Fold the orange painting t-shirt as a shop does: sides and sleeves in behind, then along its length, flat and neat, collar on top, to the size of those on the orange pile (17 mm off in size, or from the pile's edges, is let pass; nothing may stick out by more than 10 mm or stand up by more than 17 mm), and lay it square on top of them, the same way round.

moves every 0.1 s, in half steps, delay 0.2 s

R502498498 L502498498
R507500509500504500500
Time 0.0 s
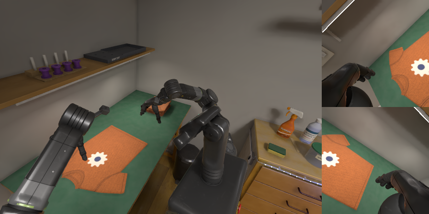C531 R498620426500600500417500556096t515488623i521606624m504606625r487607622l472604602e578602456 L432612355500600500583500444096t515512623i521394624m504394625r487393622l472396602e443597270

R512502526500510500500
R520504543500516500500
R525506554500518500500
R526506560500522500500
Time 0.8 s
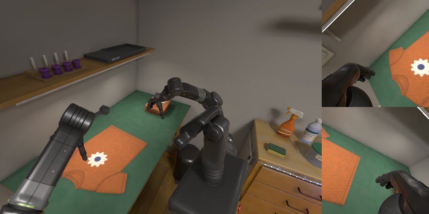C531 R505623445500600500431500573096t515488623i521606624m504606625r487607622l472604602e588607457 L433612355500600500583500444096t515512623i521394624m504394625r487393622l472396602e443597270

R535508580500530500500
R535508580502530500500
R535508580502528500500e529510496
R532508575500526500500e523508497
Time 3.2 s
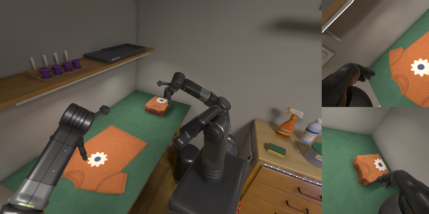C531 R523628488500600500477500597096t515488623i521606624m504606625r487607622l472604602e600613456 L433612355500600500583500444096t515512623i521394624m504394625r487393622l472396602e443597270

R521514568502506502500
R522516574502508500500
R523516580502510500500
R525516582500510500500
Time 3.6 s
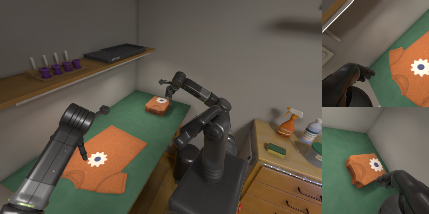C531 R527632502500600500482500598096t515488623i521606624m504606625r487607622l472604602e601615456 L433612355500600500583500444096t515512623i521394624m504394625r487393622l472396602e443597270

R525516580500508500500
R523516578502508500500
R522514572502508500500
R520512561502506500500
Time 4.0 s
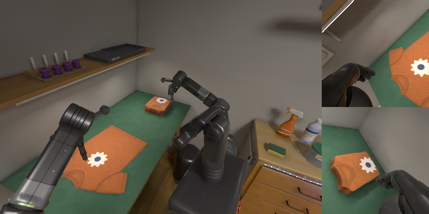C531 R532636520500600499488501599096t515488623i521606624m504606625r487607622l472604602e599616457 L433612355500600500583500444096t515512623i521394624m504394625r487393622l472396602e443597270

R515508549502506500500
R508502527
hold
hold
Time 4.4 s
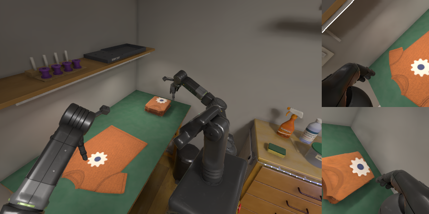C531 R535638530500600499492501600096t515488623i521606624m504606625r487607622l472604602e595616458 L433612355500600500583500444096t515512623i521394624m504394625r487393622l472396602e443597270

hold
hold
R490502484500496500500t500502501i500498501m500497500r500497500l500498501 L500508500t500498501i500502501m500503500r500503500l500502501
R480508469500490500500t500508501i500492501m500492500r500492500l500494503 L500518502t500492501i500508501m500508500r500509500l500506503
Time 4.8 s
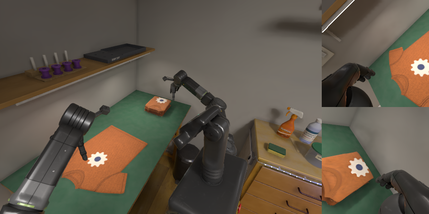C531 R535638530500600500492500600096t515488623i521606624m504606625r487607622l472604602e595616458 L433612355500600500583500444096t515512623i521394624m504394625r487393622l472396602e443597270

R474512458500486500500t500511501i500489501m500488500r500488500l500492504 L499526504t500489501i500511501m500512500r500512500l500508504
R470514453500484500500t500512500i500487500m500488500r500488500e519500497 L499530504t500488500i500513500m500512500r500512500
R467516449500484500500t500512500i500489500m500488500r500488500l501495502e515502496 L499532506500498500500t500488500i500511500m500512500r500512500l500505502
R463516444500484500500t500504500i500499500m500499500r500494500l501494503 L499536506t500496500i500501500m500501500r500506500l501506503
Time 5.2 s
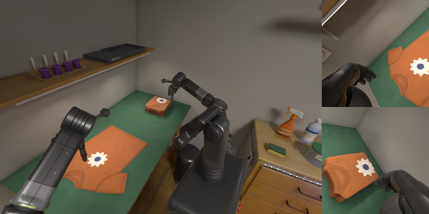C531 R531641525500600500485500599083t515498624i521595626m504596625r488596622l472598606e597617457 L432616356500600500583500444083t515502624i521405626m504404625r488404622l472402606e443599270

R462518440500482500500t501518500i500491500m500494500r500494500l500491503 L501538508t500482500i500509500m500506500r500506500l501509503
R460520438500480500500t500504500i500496500r500497500l500493502 L501542508502498500500t500496500i500504500
R457520435500478500500 L499542508
R453522433500478500500m500498500r500499500 L499544508m500502500
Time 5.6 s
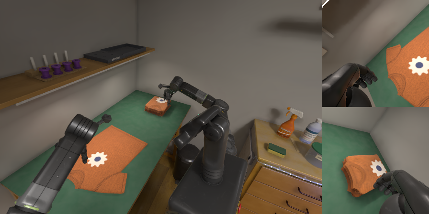C531 R522645512500600500471500596057t516514625i521584626m504587625r488586622l472588609e600618457 L432625358500600500584500445057t515486625i521416626m504413625r488414622l473412609e441603271

R453524431500478500500 L499546510500498500500
R453524429500476502500 L501548510
R452524427498476502500 L501548510e495516503
R450524426498476500500 L501548510
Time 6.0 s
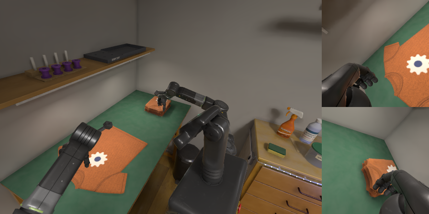C531 R513651498500600501456500590060t515509624i521584626m504585625r488585622l473587609e599620457 L432635361500600500584500447061t515491624i521416626m504415625r488415622l473413610e440608272

R450526426500476500500 L499548510500498500500
R452526427500476500500e481496503 L499550510
R452524427500476500500e473500504 L499548510
R453522429500476500500e473502504 L499546510502498500500
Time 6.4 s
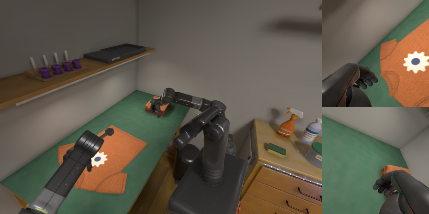C531 R504656486500600500443500582060t515509624i521584626m504585625r488585622l473587609e596620458 L432644363500600500585500447061t515491624i521416626m504415625r488415622l473413610e439610273

R453524429500478500500 L501546510
R453524431500478500500 L501546510
R455522435500478500500 L499544508
R459522436500478502500 L499542508500498502500
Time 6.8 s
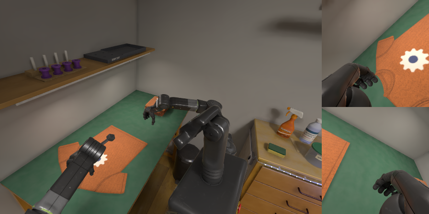C531 R492662470500600500429500571060t515509624i521584626m504585625r488585622l473587609e589621459 L432656366500600500585500448061t515491624i521416626m504415625r488415622l473413610e438616275

R460520440500480502500 L501540508
R464518442500482500500 L501536508500498500500e498512512
R465518447500484500500 L499534508e499510510
R469516451500484500500 L499530506
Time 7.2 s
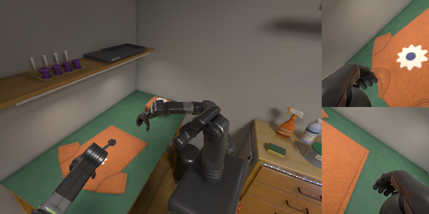C531 R484667458500600500420500560060t515509624i521584626m504585625r488585622l473587609e582622459 L431664368500600500586500449061t515491624i521416626m504415625r488415622l473413610e437620277

R474514458500486500500 L501526504
R477510464500488500500 L501522504
R487506478 L502512502
hold
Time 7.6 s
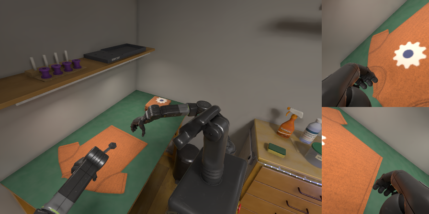C531 R478670449500600500414500551060t515509624i521584626m504585625r488585622l473587609e575623459 L431670370500600500586500449061t515491624i521416626m504415625r488415622l473413610e437622278

hold
hold
L500498498
hold
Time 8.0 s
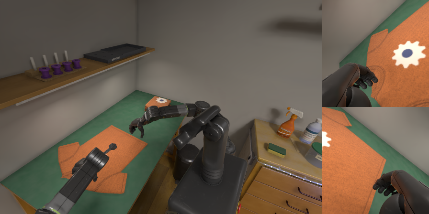C531 R477671448500600500414500551060t515509624i521584626m504585625r488585622l473587609e575624459 L431671370500600500586500449061t515491624i521416626m504415625r488415622l473413610e437622279

hold
hold
L501496496
hold
R500498500
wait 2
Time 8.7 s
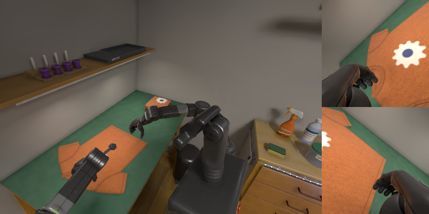C531 R477671448500600500414500551060t515509624i521584626m504585625r488585622l473587609e575624459 L431671369500600500586500449061t515491624i521416626m504415625r488415622l473413610e437622278

R502516498 L500518500
R502536500 L500538500
R502546500 L500546498
R500540500 L498538498
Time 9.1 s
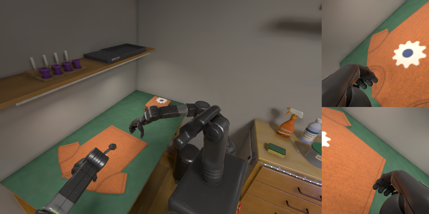C531 R477673448500600500414500551060t515509624i521584626m504585625r488585622l473587609e575625459 L431673370500600500586500449061t515491624i521416626m504415625r488415622l473413610e437624279

R500532500 L500532498
R500526500e498504500 L500528498
R500520500 L500522498
R502516498 L500516500
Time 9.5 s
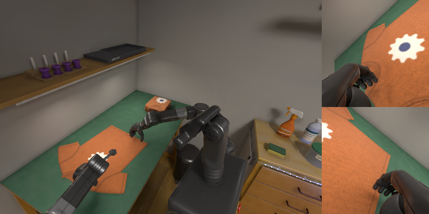C531 R477681449500600500414500551060t515509624i521584626m504585625r488585622l473587609e574628459 L431681370500600500586500449061t515491624i521416626m504415625r488415622l473413610e437628278

R502510498 L500510500
R500504500 L502504498
R500502500 L502500498
hold
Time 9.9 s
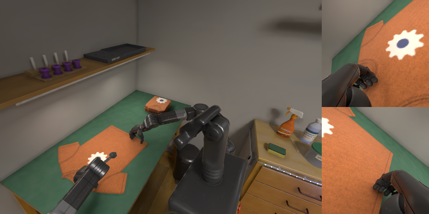C531 R477685449500600500414500551060t515509624i521584626m504585625r488585622l473587609e574628459 L430685370500600500586500449061t515491624i521416626m504415625r488415622l473413610e437630279

R502498498 L500498498
hold
hold
R500500498 L500500498
R500502498 L500504498
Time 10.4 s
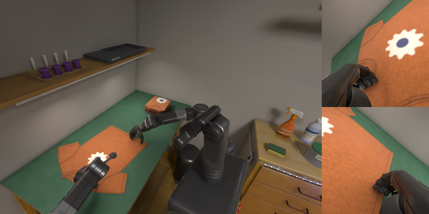C531 R477685449500600500414500551060t515509624i521585626m504585625r488585622l473587609e574628459 L430685370500600500586500449061t515491624i521415626m504415625r488415622l473413610e437630279

hold
R502502498
hold
Rm500499500
hold
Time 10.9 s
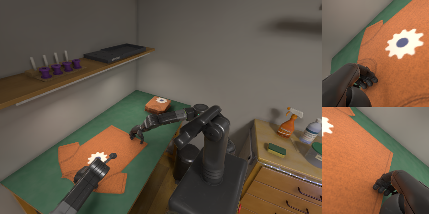C531 R477685449500600500414500551060t515509624i521584626m504585625r488585622l473587609e574629459 L430685370500600500586500449061t515491624i521416626m504416625r488415622l473413610e437630279

R502502498500500500500t500505500i500495500m500495500r500495500l500496500 L502500498500498500500t500495500i500505500m500505500r500505500l500504500
R502502498500500502500 L502502498502498502500e500496502
Rm500495500r500495500l500496500 Lt500495500m500505500r500505500
Rt500505500i500495500m500495500r500495500l500496500 Lt500495500i500505500m500505500r500505500l500503500
Rt500505500i500495500m500495500r500495500l500496500 Li500505500m500505500r500505500
Rt500505500i500495500m500495500r500495500l500496500 Lt500495500i500505500m500505500r500505500l500503500
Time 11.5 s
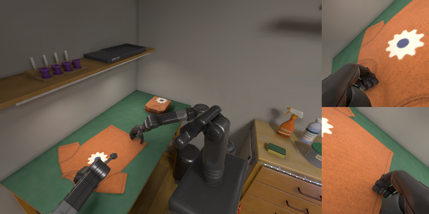C531 R477685449499600500414499551055t515510624i521580626m504580625r488580622l473582609e575629459 L431685370499600501586502450054t515488624i521420626m504420625r488421622l473418610e437630279

Ri500494500m500495500r500495500l500496500 Li500506500m500505500r500505500l500503500
Rt500506500i500494500m500495500r500495500l500496500 Li500506500m500505500r500505500
Ri500494500m500495500r500495500l500496500 Lt500494500i500506500m500505500r500505500l500503500
Rt500506500i500494500m500495500r500495500l500496500 Li500506500m500505500r500505500l500503500
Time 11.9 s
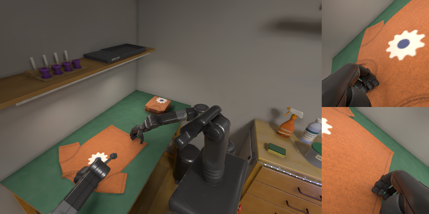C531 R477685449499600500414499551048t515511624i521574626m504574625r488572622l472576609e575629459 L431685370499600501586501450047t515488624i521427626m504426625r488428622l473422610e437629279

Rt500506500i500493500m500495500r500495500l500496500 Lt500494500i500507500m500505500r500505500
Rt500506500i500493499m500495500r500495500l500495500 Lt500494500i500507500m500505500r500505500l500503500
R500502498502500500500t500507500i500492499m500495500r500495500l500495500 Lt500493500i500507500m500505500r500505500l500503500
Rt500507500i500493499m500495500r500495500l500495500 Lt500493500i500508499m500505500r500505500l500503500
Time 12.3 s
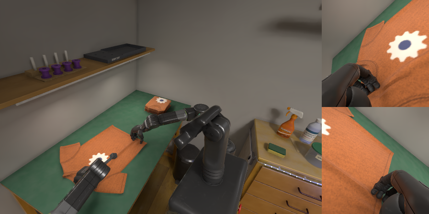C531 R477685449499600500414499551041t515514625i521570626m504569625r488567622l472571609e575629459 L431685370499600501586501450040t515486625i521432626m504431625r488433622l473425610e437629279

Ri500495500m500495500r500495500l500495500 Lt500492500i500509499m500505500r500505500l500503500
Rt501502500i500495500m500495500r500495500l500494500 Lt500492499i500508499m500506499r500506500l500504500
Ri500495500m500495500r500495500l500494500 Lt500496500i500506500m500506500r500506500l500505500
Ri500495500m500495500r500495500l500494500 Lt500497499i500506500m500505500r500506500l500505500
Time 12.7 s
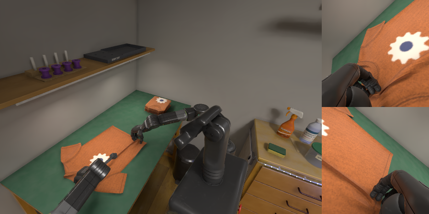C531 R477685449499600501414499551032t514515625i521562626m504562625r488560622l472564609e574629459 L431685370499600501586501450028t515482625i521441626m504438625r488440622l473429610e437629279

Ri500495500m500495500r500494500l500494500 Li500506499m500505500r500506500l500506500
Ri500494500m500495500r500494500l500494500 Li500507499m500506500r500506500l500506500
Ri500494500m500494500r500494500l500494500 Li500507499m500505500r500506499l500506500
Ri500493499m500494499r500494500l501494500 Lm500505500r500505499l500506500
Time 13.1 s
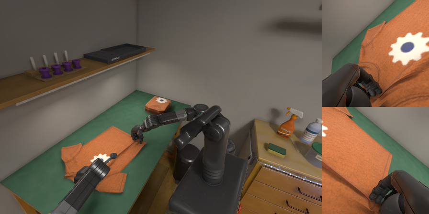C531 R477685449499600501414499551028t515514625i521557626m504557626r488554622l472557610e574629459 L430685370499600501587501450022t515481624i521447626m504443625r488447622l473436610e437629279

Ri500493498m500494499l501495500 Lm500506499l500506500
Ri500494499m500495500 Li500502499m500506499r500502500l500506499
Rm500496500 Lm500506500l500506499
Rt501524496i499494498m500497498 Lt501487499i500503499m500502499l500507500
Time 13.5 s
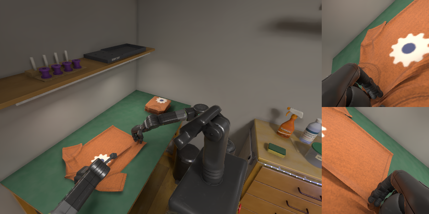C531 R477685449499600501414499551019t515515625i521549625m504549625r488547622l473550610e575629459 L430685370499600501586502450014t515480624i521454624m504450625r488453621l472444610e437629279

Rt503539489i498486494m501494496 Lt502471493i499509496m500505496
Rt505548481i497481489m501491494 Lt504460485i498515492m501509494
Rt504536484i498481490m501491496 Lt505461482i498517490m501511494
Ri497481489m501490496 Lt505462483i500518490m500509496
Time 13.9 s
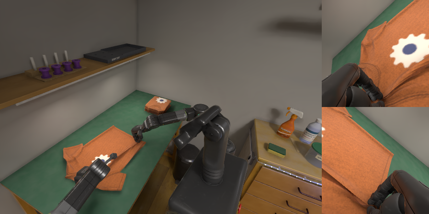C531 R477685449499600501414499551000t515532623i521545624m505545623r488547622l473549610e575629459 L430686370499600501586502450001t514471624i519456623m505454623r488453621l472451610e437630279

Rt503527489i498488494m501498499r499506501l498505501 L500500498t504470488i499510494m499502498r499494501l499495501
R502498500498500500500t501504499i500513503m500516503r498521502l496516503 L500500498498500498500t501493498i501488502m498483502r498479503l497482503
Rt499480502i501533502m498536502r498530501l499532501 Lt500517501i501466502m499467502r499470502l498470501
Rt499473502i501533502m500532502r500527499l501530499 Lt499526502i501467502m499466502r501473500l501471499
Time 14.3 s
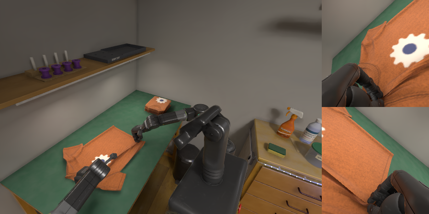C531 R477685449499600500414499551000t516535623i522549625m504548624r487554623l470555611e575629459 L431686370499600500586501450001t516467623i522452624m505449624r486446623l470445611e437629279

Rt499473501i498529498m502525499r502515498l502518498 Lt499527501i498471499m500472499r502485498
Rt500488500i498524496m503520497r502511498l502509498 Lt500512500i497476497m500481498r501490498l502489498
Rt500494499i497518495m502517497 Lt500505499i497482496m500487498r500494499l502495499
Ri499508498m501512498l501503499 Li498488497l501497499
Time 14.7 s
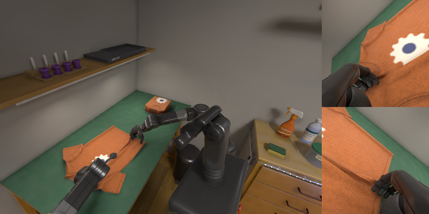C531 R477685449499600500414499551060t515509624i520585625m505584625r487582622l471585610e575629459 L430686370500600500586500450063t515491624i520415625m504413624r488419622l471415610e437629279

Ri501496502m499499501 Li501503501m500497500r500498500
Ri502492503m499493502 Li502508503m500501501
Rm499496502 Lt500497500i502509503m500499501r500501500l500502500
Rt501506501i500495501m499500501r500498500l500498500 Lt500491500i501508501m500502501
